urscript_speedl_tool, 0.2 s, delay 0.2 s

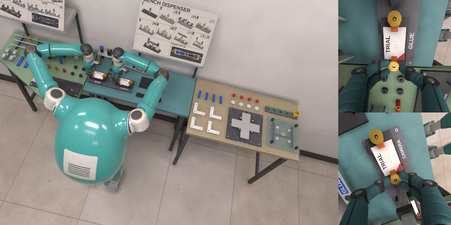R -133 1595 1122, -2 100 -6, -52 -6 -86, 18, tips 0 -17 144, 12 17 146, -12 19 146. L -316 1596 1157, 0 100 6, -24 6 -97, 18, tips 0 17 144, 12 -18 146, -12 -18 146. Base. Camera 2462, 12 87 48, 99 -13 0

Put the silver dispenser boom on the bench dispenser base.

speedl(in_tool([0.143, 0.030, 0.026, 0.02, 0.01, -0.68]), a=5) # right
rq_move(197) # right
set_thumb([0.000, 0.019, -0.001]) # right
set_index([0.000, 0.000, 0.000]) # right
set_middle([0.000, 0.000, 0.000]) # right
speedl(in_tool([-0.106, 0.065, -0.065, -0.02, -0.02, -1.45]), a=5) # left
rq_move(195) # left
set_thumb([0.000, -0.012, -0.003]) # left
set_index([0.000, 0.000, 0.000]) # left
set_middle([0.000, 0.000, 0.000]) # left
set_base([0.000, 0.000, 0.00])
